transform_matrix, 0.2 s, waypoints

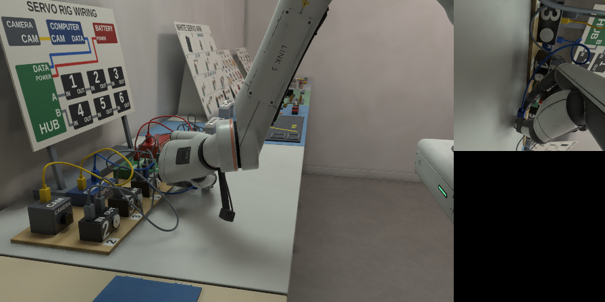R 659 -53 23, 2 -86 -51, 100 2 0, 2, tips 30 46 177, 30 86 178, 8 53 98, -14 52 85, -30 52 79. Base. Camera 402 775 344, 21 -94 -28, -98 -22 1
matrix: -0.012 1.000 0.015 0.659 0.507 0.019 -0.862 -0.053 -0.862 -0.002 -0.507 0.023; gripper: 0.002; thumb: 0.030 0.046 0.177; index: 0.030 0.086 0.178; middle: 0.008 0.053 0.098; ring: -0.014 0.052 0.085; little: -0.030 0.052 0.079
base: 0.000 0.000 0.000

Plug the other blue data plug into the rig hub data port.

matrix: 0.017 0.999 -0.034 0.657 0.502 -0.038 -0.864 -0.053 -0.865 -0.003 -0.502 0.023; thumb: 0.030 0.045 0.177; middle: 0.008 0.052 0.099; ring: -0.014 0.051 0.086; little: -0.028 0.051 0.080
